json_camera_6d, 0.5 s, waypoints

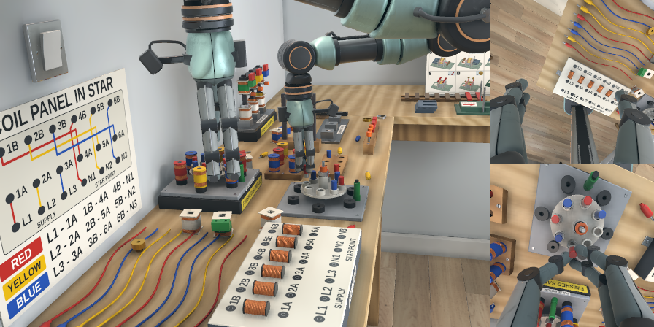R 126 3 1209, 9 96 27, 6 27 -96, 0, tips 0 -10 145, 12 12 147, -12 3 145. L -35 -18 696, 6 94 32, -13 -31 94, 126, tips 0 75 145, 12 -74 147, -12 -74 147. Base. Camera 1288, -5 -94 -32
{"right": {"position": [0.126, 0.003, 1.209], "rotation": [0.994, -0.100, 0.033, 0.058, 0.265, -0.962], "gripper": 0.000, "thumb": [0.000, -0.010, 0.145], "index": [0.012, 0.012, 0.147], "middle": [-0.012, 0.003, 0.145]}, "left": {"position": [-0.035, -0.018, 0.696], "rotation": [-0.990, 0.095, -0.105, -0.130, -0.315, 0.940], "gripper": 0.126, "thumb": [0.000, 0.075, 0.145], "index": [0.012, -0.074, 0.147], "middle": [-0.012, -0.074, 0.147]}, "base": [0.000, 0.000, 0.000]}

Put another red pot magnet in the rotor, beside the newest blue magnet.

{"right": {"position": [0.127, 0.019, 1.214], "rotation": [0.995, -0.097, 0.034, 0.059, 0.276, -0.959], "gripper": 0.000, "thumb": [0.000, -0.005, 0.143], "index": [0.012, 0.004, 0.144], "middle": [-0.012, 0.003, 0.145]}, "left": {"position": [-0.035, -0.018, 0.695], "rotation": [-0.990, 0.095, -0.105, -0.130, -0.315, 0.940], "gripper": 0.126, "thumb": [0.000, 0.075, 0.145], "index": [0.012, -0.074, 0.147], "middle": [-0.012, -0.074, 0.147]}, "base": [0.000, 0.000, 0.000]}
